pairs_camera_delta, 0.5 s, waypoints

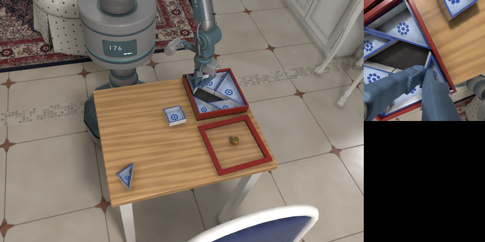R 67 -149 1286, -9 58 81, -87 -44 22, 2. Base. Camera 1007, 9 -57 -81

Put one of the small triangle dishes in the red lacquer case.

position x=-2 y=+8 z=+11 grip=-2
